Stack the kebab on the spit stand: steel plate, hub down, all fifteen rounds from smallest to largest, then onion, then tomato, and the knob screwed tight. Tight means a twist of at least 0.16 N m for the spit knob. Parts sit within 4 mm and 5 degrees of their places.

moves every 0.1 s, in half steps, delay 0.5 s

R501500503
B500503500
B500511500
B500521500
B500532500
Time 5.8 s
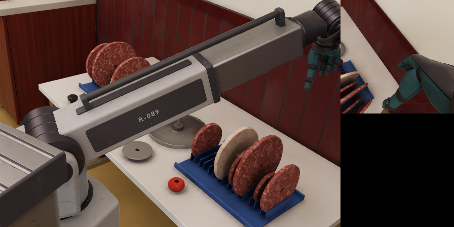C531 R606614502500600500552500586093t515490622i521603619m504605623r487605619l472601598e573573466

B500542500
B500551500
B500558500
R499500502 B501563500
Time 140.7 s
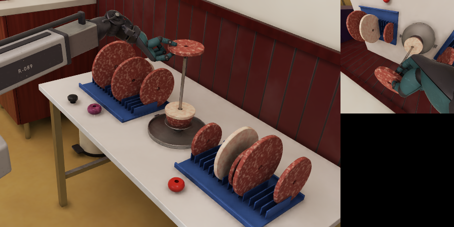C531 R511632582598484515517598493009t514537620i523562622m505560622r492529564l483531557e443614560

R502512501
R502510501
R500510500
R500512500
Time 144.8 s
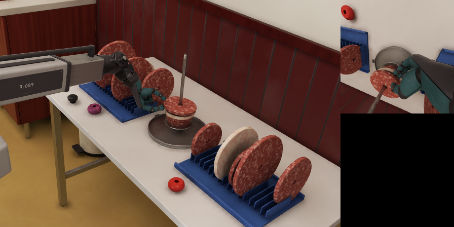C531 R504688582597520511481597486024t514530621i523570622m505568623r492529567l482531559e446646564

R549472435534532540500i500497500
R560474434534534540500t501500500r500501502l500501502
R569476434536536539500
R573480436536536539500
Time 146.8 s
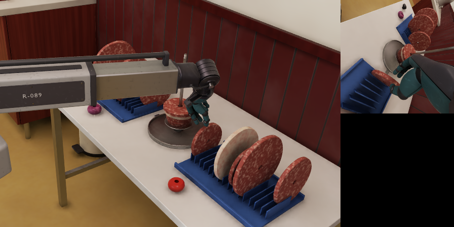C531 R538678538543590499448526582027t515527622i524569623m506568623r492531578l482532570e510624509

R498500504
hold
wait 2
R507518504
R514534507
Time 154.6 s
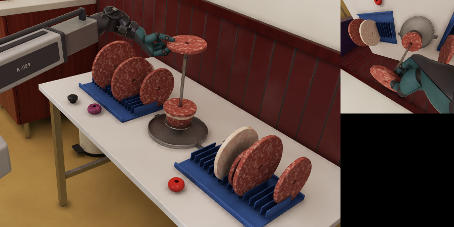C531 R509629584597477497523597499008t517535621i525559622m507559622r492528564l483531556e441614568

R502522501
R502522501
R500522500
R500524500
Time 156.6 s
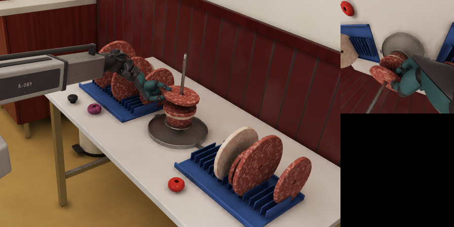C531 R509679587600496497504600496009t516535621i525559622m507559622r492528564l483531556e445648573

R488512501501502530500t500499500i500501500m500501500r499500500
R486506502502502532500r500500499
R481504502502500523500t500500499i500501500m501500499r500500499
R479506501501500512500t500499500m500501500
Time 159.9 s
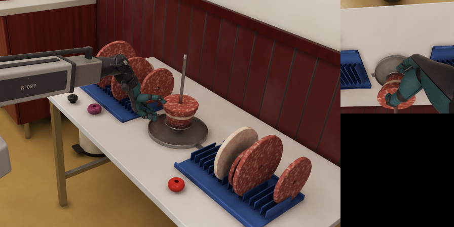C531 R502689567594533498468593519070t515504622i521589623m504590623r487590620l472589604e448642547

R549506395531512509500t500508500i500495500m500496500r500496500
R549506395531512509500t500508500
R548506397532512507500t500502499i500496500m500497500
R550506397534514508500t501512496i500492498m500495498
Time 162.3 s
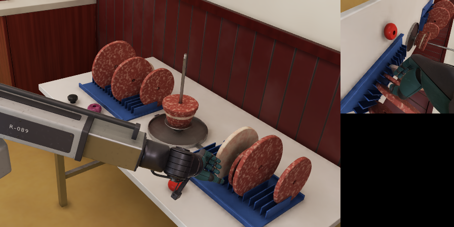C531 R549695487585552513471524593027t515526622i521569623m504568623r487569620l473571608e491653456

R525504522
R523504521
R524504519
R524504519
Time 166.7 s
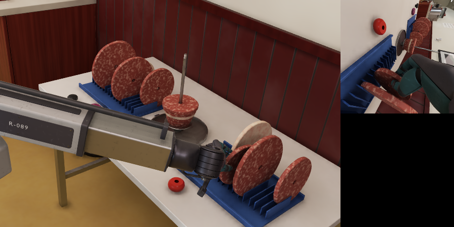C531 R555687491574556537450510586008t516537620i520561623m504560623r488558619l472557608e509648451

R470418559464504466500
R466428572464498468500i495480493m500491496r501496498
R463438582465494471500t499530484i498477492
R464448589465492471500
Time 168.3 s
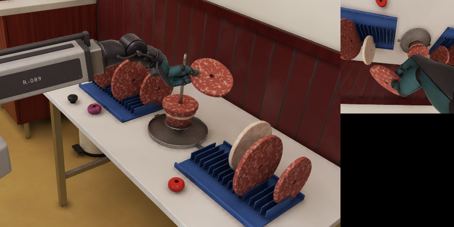C531 R526635541597496522496594534008t516536621i521560622m504559622r488558618l472557608e458612509

R475490563482486473500
R483492543488490480500
R491496527493494487500
R495498513496496494500
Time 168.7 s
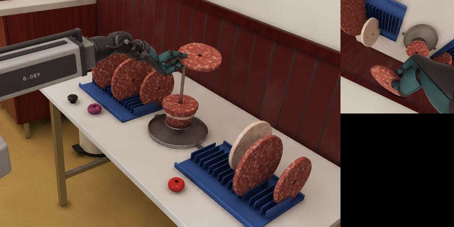C531 R518631561590478537518597515008t516536621i521560622m504559622r488557618l472557608e448616524

R498498508
R501500503499498497500
R502500501
hold
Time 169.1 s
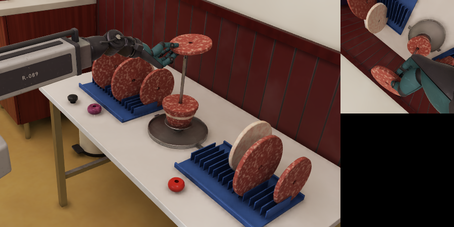C531 R512629573582468548533594505008t516536621i521560622m504559622r488558618l472557608e443619533

hold
hold
hold
R503498499
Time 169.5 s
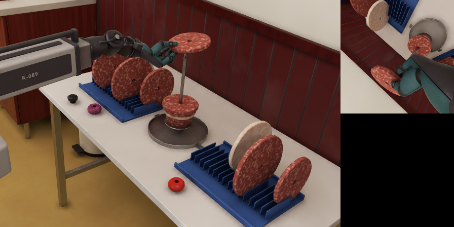C531 R512629575580467550536593505008t516536621i521560622m504559622r488558618l472557608e443620534

hold
hold
R502500501
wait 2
R497504505498502508500
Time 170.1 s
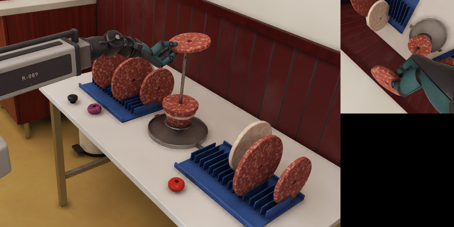C531 R512629575580467550536593505008t516536621i521560622m504559622r488558618l472557608e443620533

R491510509498502517500t501532482
R488514514496500521500
R489514512496500521500
R493514510496500516500
R497516505498500508500
R501520503
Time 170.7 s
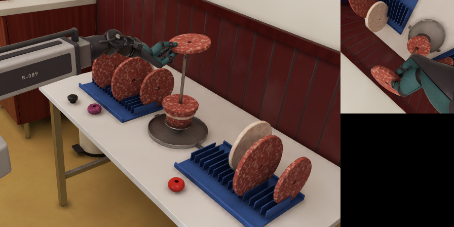C531 R512629575581469550534594504008t516536621i521560622m504559622r488558618l472557608e443619534

R502522501
R500522500500500500500
R500524500
R502532501
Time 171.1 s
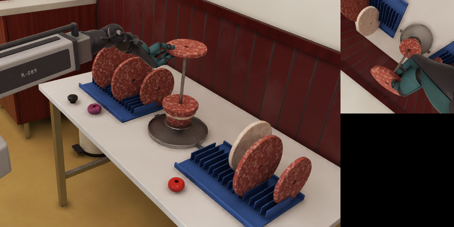C531 R509633577585483550519598501008t516536621i521560622m504559622r488558618l472557608e443616536

R502544501
R502566501
R502586501
R500598500498500504500
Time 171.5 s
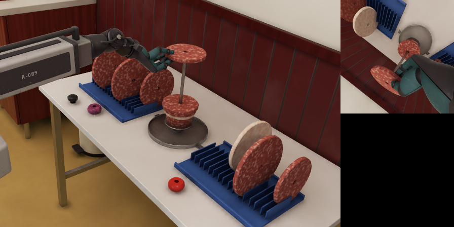C531 R509638577585483550519598501008t515536621i521560622m504559622r488558618l472557608e443619537

R500598500496500507500
R500586500493500514500
R499570502490502520500t500531483
R499552502489502517500
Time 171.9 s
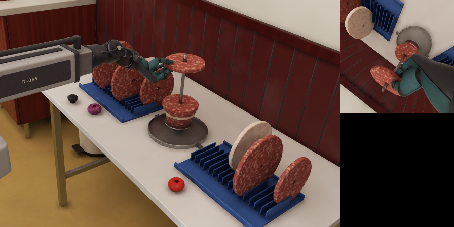C531 R509649577585483550519598501008t515536621i521560622m504559622r488558618l472557608e443627537

R502538501
R502522501498500504500
hold
hold
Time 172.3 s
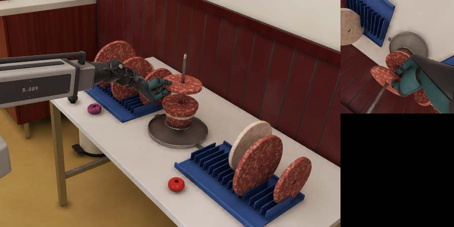C531 R509669577586491550512599497008t515536621i521560622m504559622r488558618l472557608e444641537

hold
R497504496495500509500t500517493i499489497m500494498r500499500
R494510495491502518500t500501500i500501500m500501500r500501500
R489510495486502522500t500499500l500501500
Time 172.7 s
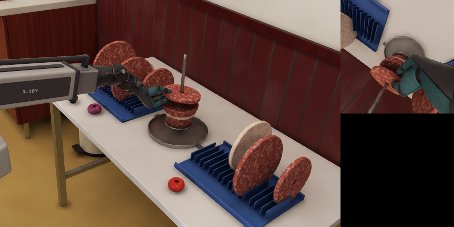C531 R509676577587498550506600493008t515536621i521560622m504559622r488558618l472557608e446645539

R485508495486502524500
R483504494490502520500t500499499i501500500m500500499r500501500l500502500
R484506492495502511500i500501500m500501499l500502500
R485508490t500495499i500504500m500505499r500505500l499507500
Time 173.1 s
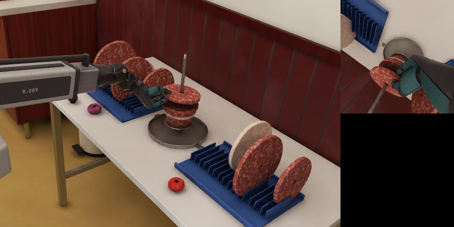C531 R509677577587503550502600491009t515536622i521560622m504559623r487558619l472557608e446644539

R483510489t500492500i499508500m500509500r500509500l499511500
R480508490t500493501i499508500m500510500l500510500
R478504491m500505501l501507500
R467496494503504504500i500499500m500499501l501503500
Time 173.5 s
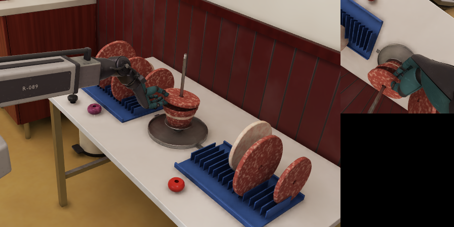C531 R506679576586518548488598483013t515534622i521563623m504561623r487560619l472558608e448639541

R453488503506508510500m500497500r500500501
R444474535513520518500
R447460569519528525500
R452452590521534529500i500499500
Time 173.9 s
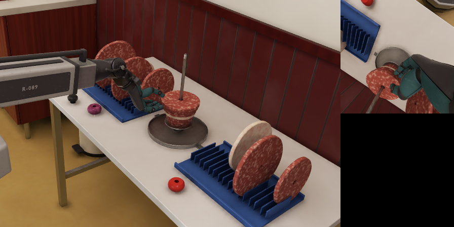C531 R502681573586520547487598483029t515527622i521571623m504571622r487568619l472569608e445640539

R457450595522534531500
R460450596524534532500
R464450598525536531500
R463450600522536531500
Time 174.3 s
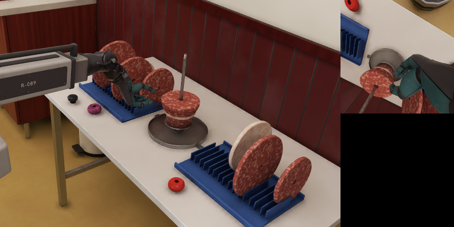C531 R492677577588525540477597491028t515526622i521569623m504569623r487569620l472571608e438636541

R465452601520534531500
R465456599520534531500
R467460600520536531500
R469468605520538531500
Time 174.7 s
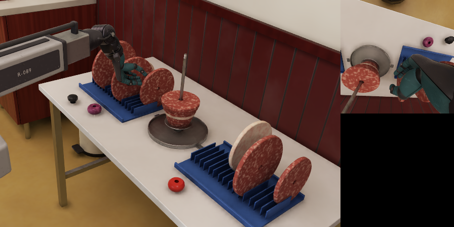C531 R482667595589540523457589514027t515526622i521568623m504569623r487569620l472571608e436623559

R473480605519540532500
R480502606521542533500
R487522601519542532500
R499542582517538529500
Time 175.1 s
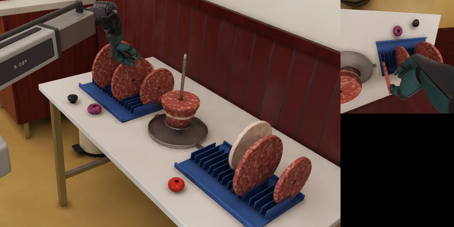C531 R474659615582556507446574539027t515526622i521568623m504569623r487569620l472571608e437612579

R509550558512532524500
R512546533509524518500
R513534518507516513500
R508518506504508506500
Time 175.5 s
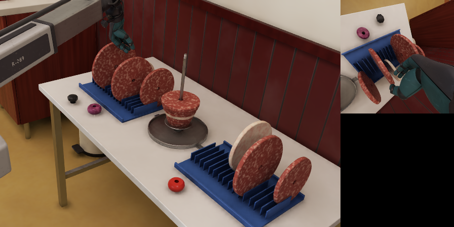C531 R467657636567574494446554565027t515526622i521568623m504569623r487569620l472571608e440605599

hold
hold
R503500499
hold
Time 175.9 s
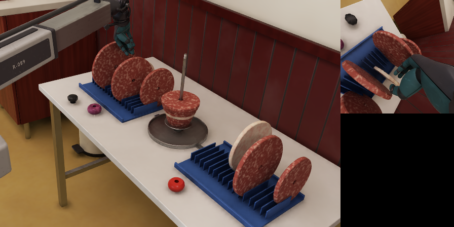C531 R467667647553584486454541579027t515526622i521568623m504569623r487569620l472571608e446612611

hold
R504518500
R509538500
R513550505
R515550510
R517548511
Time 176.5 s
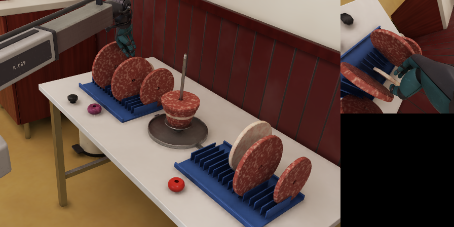C531 R468668648551585486456540580027t515526622i521568623m504569623r487569620l472571608e448614611

R515544510
R512538508
R508528506
R505516503
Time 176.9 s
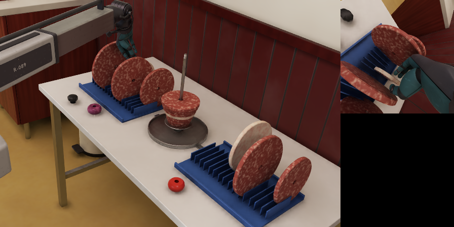C531 R470675648551585486456540580027t515526622i521568623m504569623r487569620l472571608e449620612

hold
hold
hold
hold
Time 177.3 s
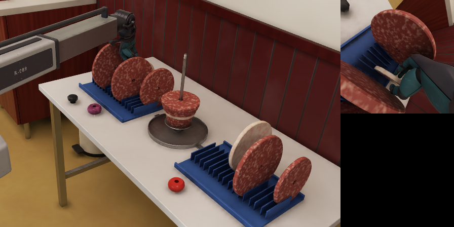C531 R472684650551585486456540580027t515526622i521568623m504569623r487569620l472571608e451628614

Rt500504500i500497500m500497500r500495500l500497500
Rt500505500i500496500m500496500r500494500l500495500
Rt500505500i500495500m500496500r500494500
Rt500505500i500495500m500496501r500494500l500495500
Rt500505500i500495499m500496500r500494500l500495500
Rt500505500i500495499m500495500r500494500l500495500
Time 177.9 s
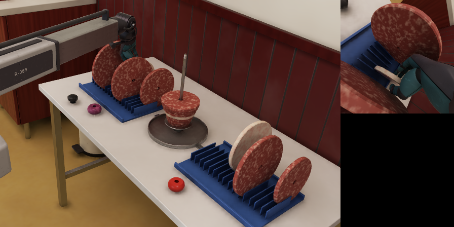C531 R473686651551585486456540580027t515526622i521568623m504569623r487568620l472571608e452630615

Rt500500499i500501500m500494500r500499499l500494500
Rt500502499m500499500r500498499
Rt502516494i500495499m500497498l501498500
Rt503530487i500487496m501494496r501496499
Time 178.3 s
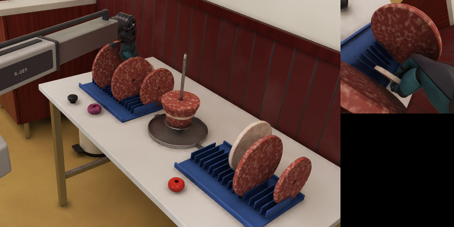C531 R473686651551585486456540580016t515532622i521563623m504564623r487561620l472565608e452630615

Rt505537480i499481494m501490495r501494498
Rt504534482m501489495r501493497
Ri499481494m500489495
hold
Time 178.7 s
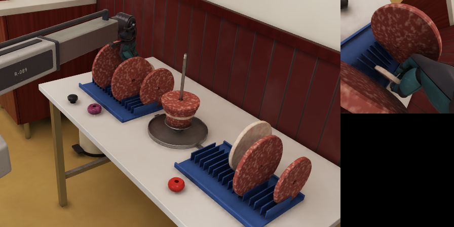C531 R473686651551585486455540580016t515531622i521563623m504561624r487559620l472559608e452630615

hold
hold
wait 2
R501490498504500502500
R502480496509498505500
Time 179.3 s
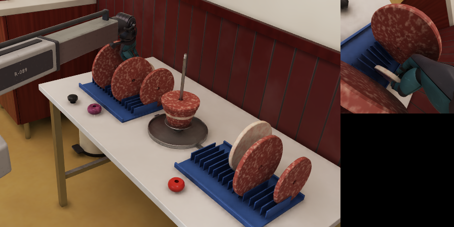C531 R473686651550585486455539580011t516535622i521561622m504561622r487559619l473559608e452630615

R504462496515494510500
R504448496520490514500
R503442495522490518500
R504440493522490518500
R507430495523488516500t503530484i499479493
R510418498524488514500
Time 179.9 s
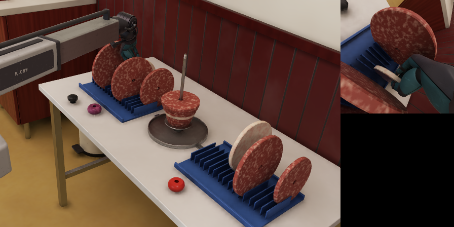C531 R473684651548587491453535581010t516536622i521561622m504561622r487559619l473559608e453628613

R512404504516488504500
R515396505506490492500
R516390504495492479500
R519392498488494471500
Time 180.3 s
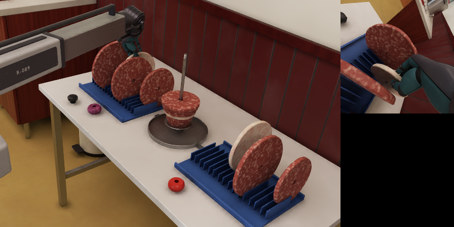C531 R473672650537593508443516581008t517538621i522562623m504560622r488557619l473559608e460621605

R519402485481496463500
R520414470476498459500t501529484i496479492m501490496
R520430456474498458500
R520444447472496459500
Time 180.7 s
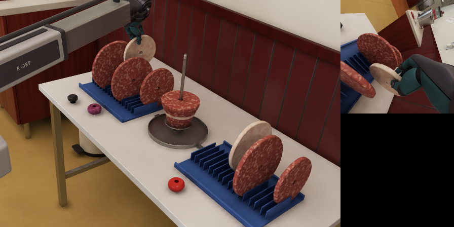C531 R476652651536591519437509577008t517537621i524561623m504560622r488557619l473559608e465607601

R518462442469496460500
R519472440469498460500
R520478438469500460500
R517480439469500460500
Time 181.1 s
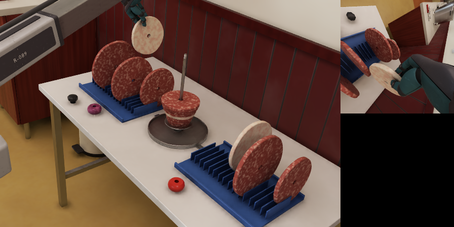C531 R480632647558581508440536572008t517537621i524562623m504560622r488557619l473559608e459587604

R517484439467500459500
R517488439467502459500t500529485i495478492
R520490438466502460500
R522490439465500462500
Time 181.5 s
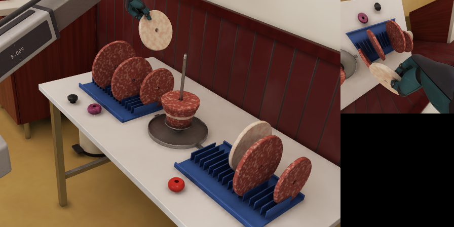C531 R485624635579562495453565560009t517537621i525562623m505560622r488557619l473559608e451580602

R525494438465500462500
R526500435464502461500t499528485r501500500
R529510434463502463500
R533518431462502465500
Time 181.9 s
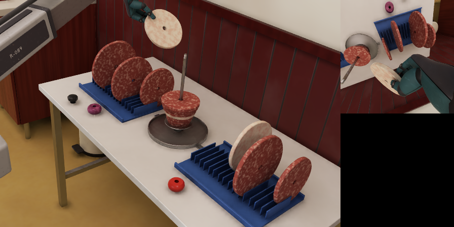C531 R490620622593535485475587543009t517537621i520562622m504560622r488556618l473559608e442582599

R536530429462502465500
R539540428463504468500
R535542435465504471500t498528485m501490495r499501500
R531540444470504476500
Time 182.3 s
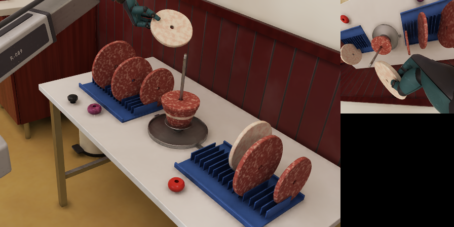C531 R495618608598505480499598519008t517538621i516562622m504559622r488554618l473559608e437590595

R523530460480502483500
R513520475488502489500t497527486i504476492m500491496
R507510486492502494500
R506506492
